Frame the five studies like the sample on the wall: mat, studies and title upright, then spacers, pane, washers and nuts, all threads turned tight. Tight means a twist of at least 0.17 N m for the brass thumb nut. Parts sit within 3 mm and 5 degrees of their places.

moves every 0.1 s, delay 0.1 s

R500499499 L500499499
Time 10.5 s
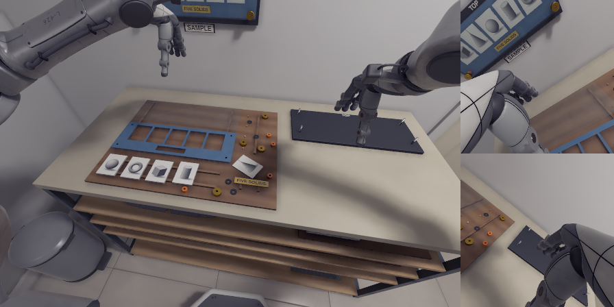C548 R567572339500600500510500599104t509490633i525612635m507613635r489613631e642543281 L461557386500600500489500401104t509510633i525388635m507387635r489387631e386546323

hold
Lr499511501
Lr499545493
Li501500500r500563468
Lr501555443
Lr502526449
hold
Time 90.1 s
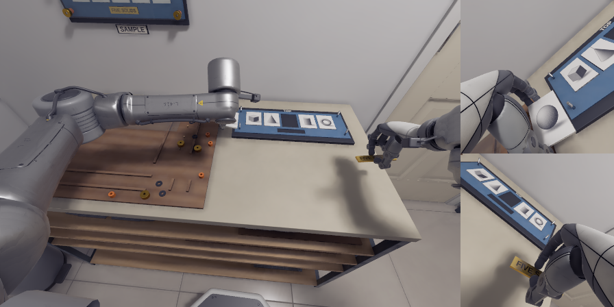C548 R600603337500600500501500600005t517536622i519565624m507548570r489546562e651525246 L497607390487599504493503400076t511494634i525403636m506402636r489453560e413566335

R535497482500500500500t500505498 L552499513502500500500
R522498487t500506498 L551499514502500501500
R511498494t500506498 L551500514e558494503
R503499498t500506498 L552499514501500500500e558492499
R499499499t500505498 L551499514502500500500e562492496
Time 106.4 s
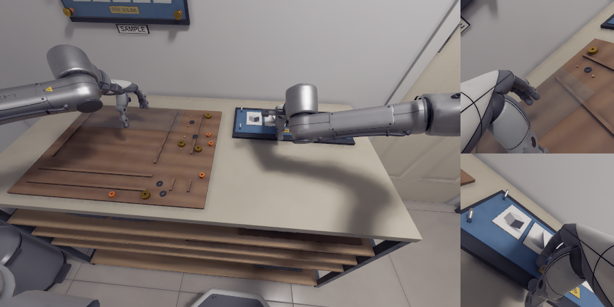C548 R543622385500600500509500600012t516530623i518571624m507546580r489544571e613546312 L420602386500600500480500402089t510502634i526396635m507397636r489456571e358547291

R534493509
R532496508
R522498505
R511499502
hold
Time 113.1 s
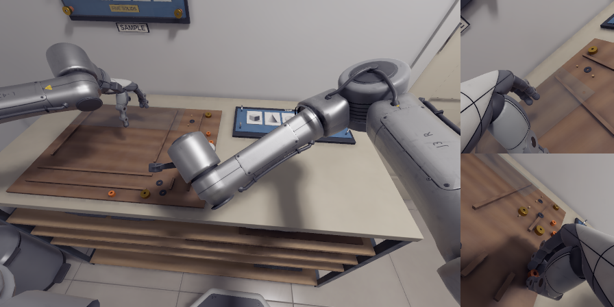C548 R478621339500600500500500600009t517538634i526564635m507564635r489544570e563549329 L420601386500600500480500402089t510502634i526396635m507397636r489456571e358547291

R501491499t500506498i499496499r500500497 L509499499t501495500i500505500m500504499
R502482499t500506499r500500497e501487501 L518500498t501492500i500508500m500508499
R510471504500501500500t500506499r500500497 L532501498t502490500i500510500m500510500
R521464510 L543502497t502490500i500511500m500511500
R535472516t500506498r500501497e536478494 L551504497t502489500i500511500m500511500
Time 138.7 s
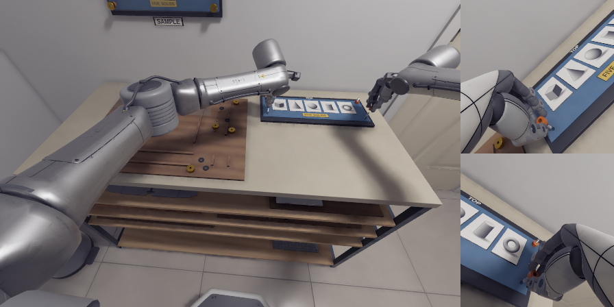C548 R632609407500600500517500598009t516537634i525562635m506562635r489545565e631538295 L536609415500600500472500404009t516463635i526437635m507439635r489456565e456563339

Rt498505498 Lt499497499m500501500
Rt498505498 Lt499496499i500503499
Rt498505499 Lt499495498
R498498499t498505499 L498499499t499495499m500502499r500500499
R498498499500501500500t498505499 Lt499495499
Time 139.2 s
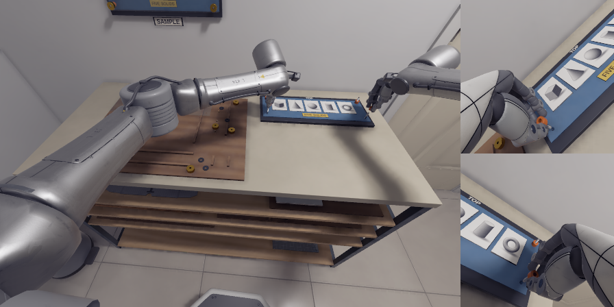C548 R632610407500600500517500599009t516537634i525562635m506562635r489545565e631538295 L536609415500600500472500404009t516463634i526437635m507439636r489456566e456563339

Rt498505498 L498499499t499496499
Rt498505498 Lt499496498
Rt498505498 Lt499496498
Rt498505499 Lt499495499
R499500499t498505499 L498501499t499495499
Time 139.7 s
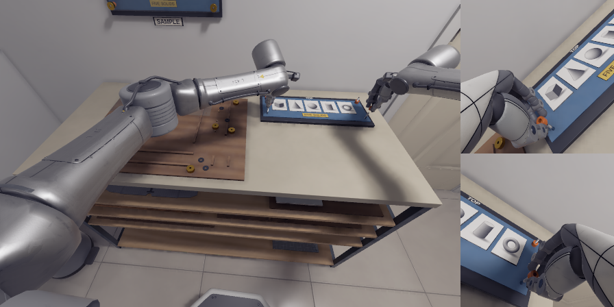C548 R632609407500600500518500598009t516537634i525562635m506562635r489545565e630538295 L536609415500600500472500404009t516463634i526438635m507439635r489456565e455563339

R500504499t498505499 L498504500t498495499
R500506500501500499500t498505499 L498506500t498495499
R499506500t498505499 L499505500t498495499r500500499
R498504499t498505498 L499505499t498495499
R499504498t498505498 L499504499t499495498
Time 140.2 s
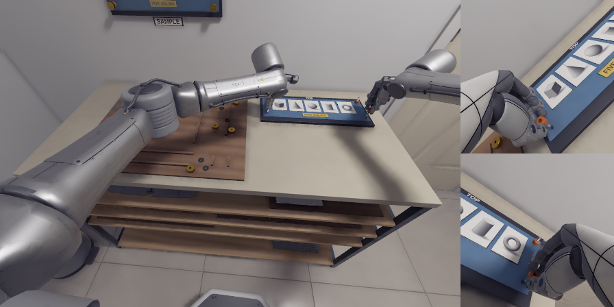C548 R632612408500600500518500598009t516537635i525562635m506562635r489545565e630539295 L536612416500600500472500404008t516463635i526438635m507439635r489456565e455564338

R499503498t498505498 L499503498t499496498
Rt498505499 Lt499496498r500500501
Rt498505499 Lt499496499
Rt498505499 Lt498495499
Rt498505499 Lt498495499
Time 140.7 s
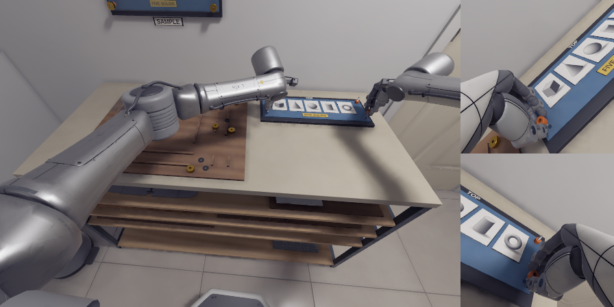C548 R632614408500600500518499598009t516537634i525562635m506562635r489545565e630540295 L536614416500600500472500404009t516463634i526438635m507439635r489456565e456565338

R499501499t498505499 L499501499t498495499r500500499
R499505499t498505498 L499505499t498495499m500502499
R498509499t498505498 L499510499t498495499
R498512498t498505498e495506506 L499513499t498495499
R499511498t499503500i500499500m500499500 L498512499t499497499i500501499m500501499
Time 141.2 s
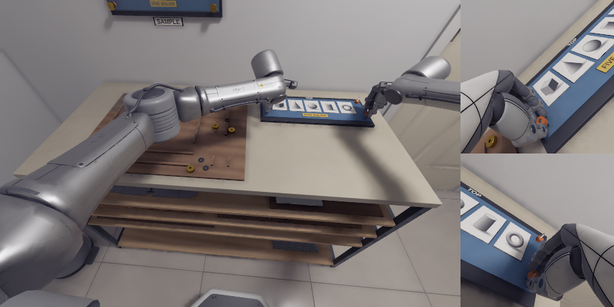C548 R632617408500600500518500598009t516537634i525562635m506562635r489545565e630542296 L536617416500600500472500404008t516463635i526438635m507440635r489456564e456566338

R499507499t500500501i500499500m500499500 L498508499t500500499i500501500m500500501
Rt500499500i500501500m500501500 L499503499t500501500i500499500m500499500
Lt500501500m500499500
Rt500499500i500502500m500502500 L499500498t500501500i500498500m500498500
Rt500499500i500502500m500502500 Lt500501500i500498500m500498500
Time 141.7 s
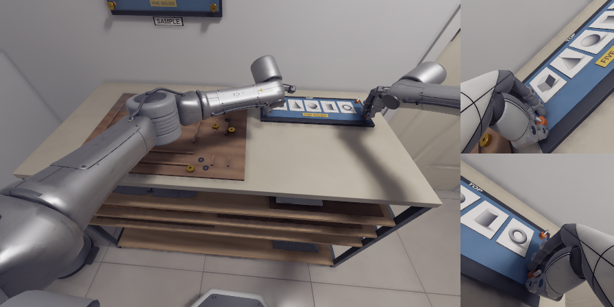C548 R633620408500600500518499598011t516536634i526563636m506564636r489545565e630543297 L536620416500600500472500404011t516465635i526437635m507439635r489456564e457569337

R498496499t499495500i500505500m500505500 L499496499t499504500i500494500m500494500r500500501
R499491499t499494500i500507500m500507500r500499503 L499491499t499506500i500490500m500489500r500501503
R499482498r500499505 L498482499t499505500m500491500r500501505e501488502
R499472498i500504500r500499505 L498473498i500496500m500496500r500501505
R498470498 L499471498
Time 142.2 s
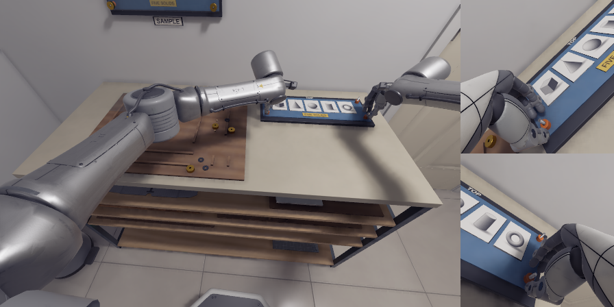C548 R632615408500600501518499598025t515530635i526571636m507571636r489544568e630541296 L536615416500600500472500404027t515471634i526427635m507428635r489457568e456566338

R498476498r500500502 L499477499i500501500r500500502
R499486499 L499487499
L499494499
Lt500499500
hold
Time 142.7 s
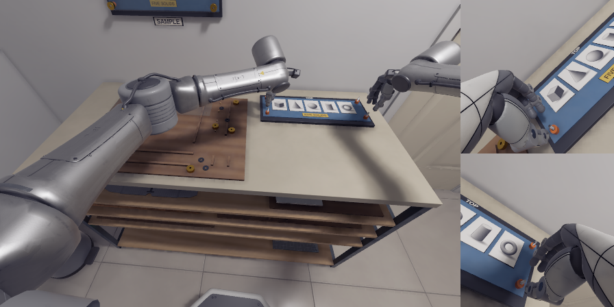C548 R632607408500600501518499598026t515529635i526572636m507571636r489544571e630536295 L536607416500600500472500404027t515471634i526428635m507429635r489457571e455561339

hold
B500502500
B502510500
B503520500
B505531501
B507541501
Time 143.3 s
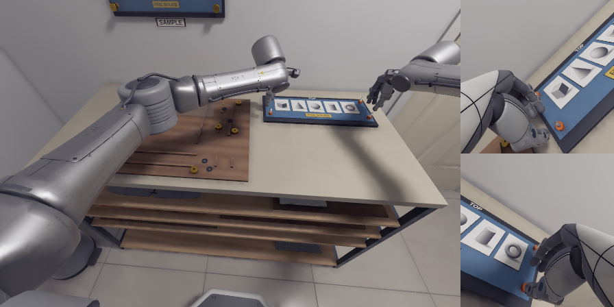C548 R632607408500600501518499598026t515529635i526572636m507571636r489544571e631536295 L535607416499600500472500404026t515470634i526428635m507429635r489457571e455561339

B508549501
B509556501
B510561501
R499498498500500500500 B511566501
B511567501
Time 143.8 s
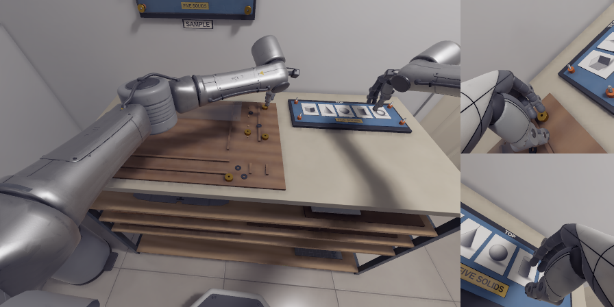C548 R632607408500600500518499598026t515529635i526572636m507571636r489544571e633536294 L535607416500600500472500404026t515470634i526428635m507429635r489457571e458561338

B511568501
B511566502
B510563502
B509557501
B508550501
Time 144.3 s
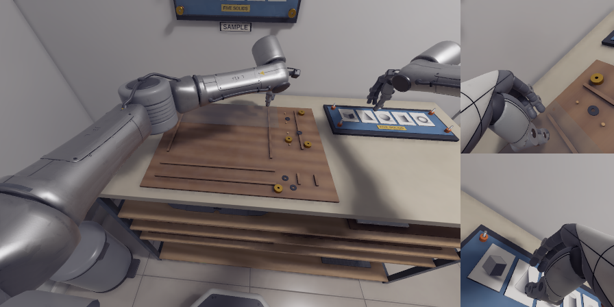C548 R633607408500600500518500598026t515529635i526572636m507571636r489544571e634536294 L536607416500600500472500404026t515470634i526428635m507429635r489457571e459561338

B507542501
B506534501
B504524500
B502512500
hold
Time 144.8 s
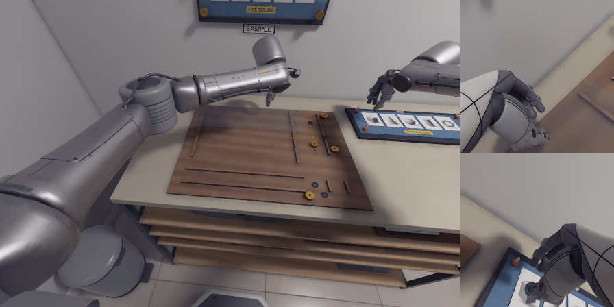C548 R633607407501600500518500598026t515529635i526572636m507571636r489544571e632536294 L536607416500600500472500404026t515470634i526428635m507429635r489457571e457561338

hold
hold
hold
hold
hold
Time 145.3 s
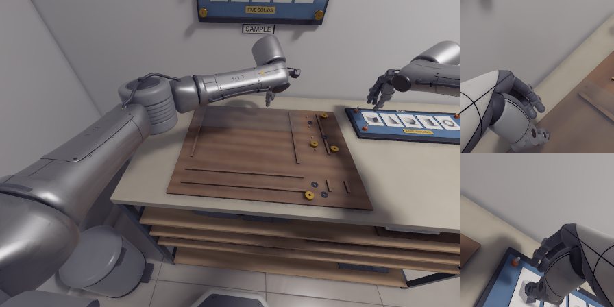C548 R632607408500600500518500598026t515529635i526572636m507571636r489544571e630536295 L536607416500600500472500404026t515470634i526428635m507429635r489457571e455561339

hold
hold
Lt500501500i500498501
Lt498510502i498488503m499507496
Lt496524502i496475503m499520476
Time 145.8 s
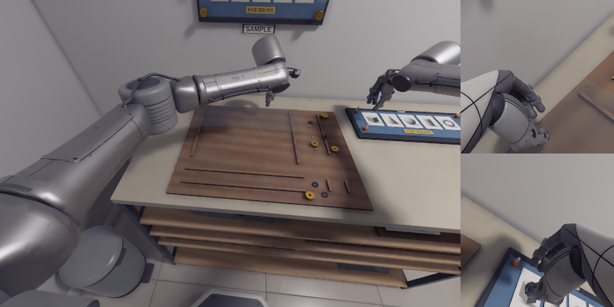C548 R632607408500600500518500598026t515529635i526572636m507571636r489544571e630536295 L536607416500600500472500404027t515471635i526427636m507429635r489457571e455561339

Lt495530500i496467500m499523459
Lt495530497i493475497m499516457
Li494482496m500505471
Lm502501486
Li498497499m501500494
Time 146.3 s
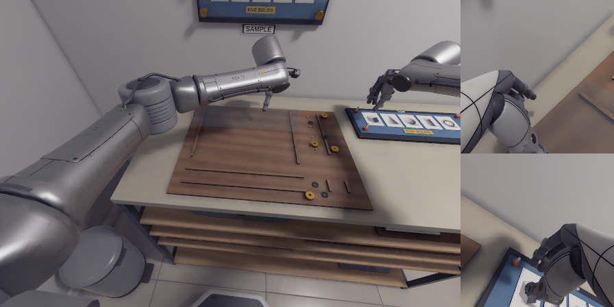C548 R632607408500600500518500598026t515529635i526572636m507571636r489544571e630536295 L536607416500600500472500404071t509508634i518389635m506453585r489457571e455561339

hold
Rt500499500i500502501m500500499
Rt499491501i499512502m499492494 Lm500500499
Rt496477501i497524502m499477474
Rt495467500i494530500m500476456
Rt496473498i495525498m501487456
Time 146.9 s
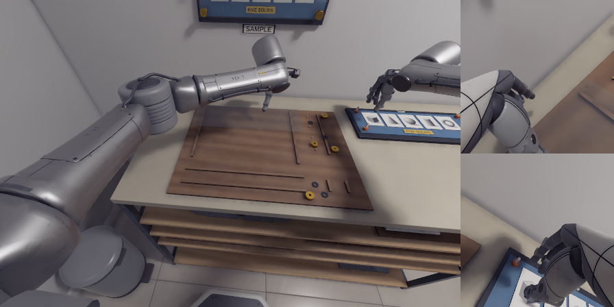C548 R632607408500600500518500598036t513520636i525584638m505561627r489544571e630536295 L536607416500600500472500404073t509510633i517388634m507453580r489457571e455561339

Rt497482497i493517496m501497475
Rt499492498i496508497m501499491
Rm500500495
hold
R494498498t500503501i499499500 L494499499t501495501i500503501
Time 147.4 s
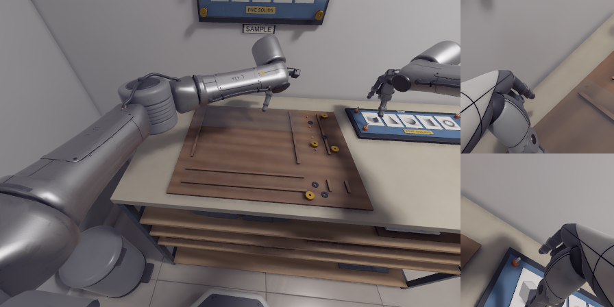C548 R632607408500600500518500598070t509490633i517608636m507546583r489544571e630536295 L536607416500600500472500404073t509510633i517388634m507453580r489457571e455561339

R486498498t501506501i500496500 L486499499500499500500t501491501i499507501
R473498498t502509501i500494500 L472499499500497500500t502489501i500510501
R458499497500499500500t501508500i500497499 L458499499500496500500t501497500i500505500
R448499496t500502501i500505499m500500499r500500499 L447499499500496500500t500498500i500504500
R444499496500499500500t500498499i500511497m501500500r500500501e490498511 L444499499500496499500t500501500i500501500e452503498
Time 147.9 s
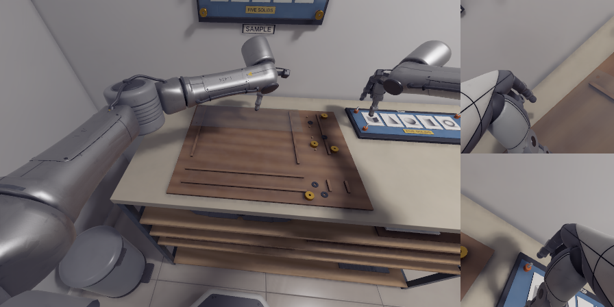C548 R622607407500600500518500598058t510499634i516599638m506547580r489544571e630536295 L525607416499600500475500403058t510499634i516397636m507453580r489457571e445563340

R443499496500498500500t500501499i500506498 L443499499500495500500t500495500i500506501m500500498r500500499
R444498496t500500499i500498499r500500501 L443499499499495500500t500501500i500501500m500499500r500500501
R444499496t501502499i500495499m499500500 L443499499499495500500t501498500i500502500m500500501
R443500497500499501500t500501500i500502499m499500500e482502518 L443499499499495500500t500499500i500502500m500500501r500499500
R445503497t500507501i500503500m500500498r500500498e480502519 L443500499500495500500t500501500i500499500r500499500e461498489
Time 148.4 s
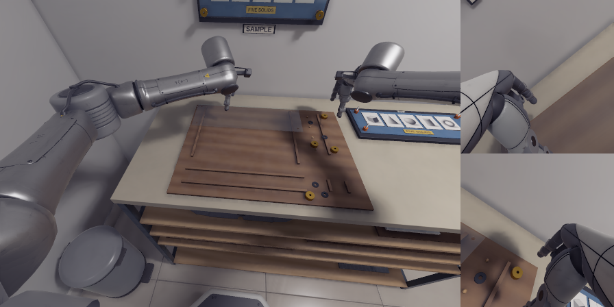C548 R593607406501600501516499599059t510499634i516601637m507547580r489544572e626535300 L496607416500600500484501401056t510499634i516401636m507453580r489457572e419565337

R448508496499498500500t500502500i500505499m501500500r500500499 L443500499500495500500t500499500i500500499r500500499
R460513497i500499499m500500501 L445502499500495500500t500498500i500502500m500500499
R478517498r500500501 L448508499499496500500t500493500i500507500m500500496r500500497
R492514499i500496500 L460513499499497501500t500500499i500499500m500500501r500500501
Rt500503500i500498500 L478516499500498501500m500500501r500500501
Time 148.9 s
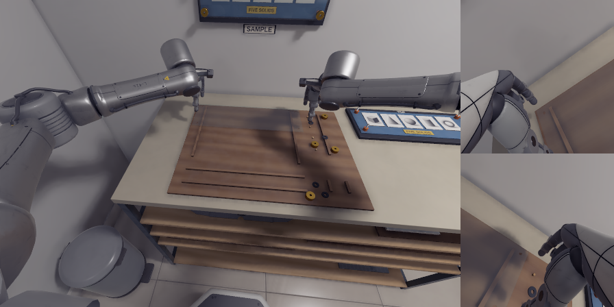C548 R571612405501600500514500599056t511503634i516602635m507547580r489544571e618538308 L467609415501600500493500400051t511496634i517404636m507453579r489456570e399565329

Rt500507501i500494501m500500497r500500498 L492513499
Rt500501500i499500500m500500499r500499500 Lt500501500
Rt500498500i500499500r500500501 L500501499
Rm500500501r500500501
Rm500500501
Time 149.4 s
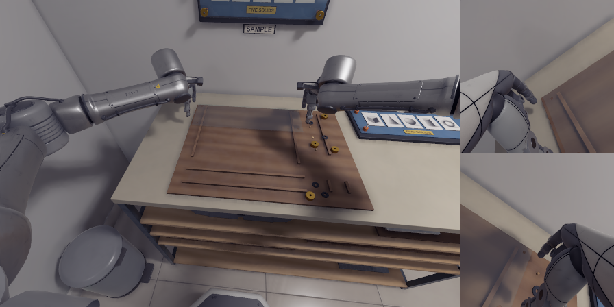C548 R570614405500600500514500599052t511505634i516599636m507547579r489543571e618540308 L460614415500600500494500400054t511497634i516401635m507453580r489456571e395568326

hold
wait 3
R501500499 L502498499
hold
R501499499 L501499499
hold
